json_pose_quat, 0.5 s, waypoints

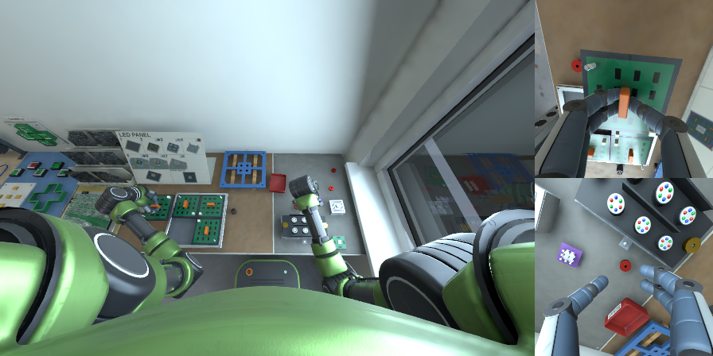R 430 -169 955, -3 4 -100, -62 78 5, 43, tips 0 -30 145, 12 29 147, -12 30 147. L 400 528 966, -3 1 -100, 100 -1 -3, 5, tips 0 12 144, 12 -11 146, -12 -10 146. Base. Head 0 60. Camera 99 2 1756, 50 0 -87, 0 -100 0
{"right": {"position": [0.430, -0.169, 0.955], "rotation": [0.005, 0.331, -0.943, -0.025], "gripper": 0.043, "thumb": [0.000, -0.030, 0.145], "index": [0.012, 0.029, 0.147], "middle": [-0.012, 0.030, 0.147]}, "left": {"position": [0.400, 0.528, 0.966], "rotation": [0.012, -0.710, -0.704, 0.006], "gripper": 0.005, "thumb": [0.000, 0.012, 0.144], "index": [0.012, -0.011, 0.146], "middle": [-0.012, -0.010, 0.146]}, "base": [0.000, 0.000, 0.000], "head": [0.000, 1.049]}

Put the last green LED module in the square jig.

{"right": {"index": [0.012, 0.030, 0.147]}, "left": {"position": [0.310, 0.432, 0.938], "rotation": [0.020, -0.713, -0.701, 0.021], "gripper": 0.000, "thumb": [0.000, -0.021, 0.122], "index": [0.012, 0.017, 0.130], "middle": [-0.012, 0.019, 0.129]}, "base": [0.000, 0.000, -0.001], "head": [-0.001, 1.049]}
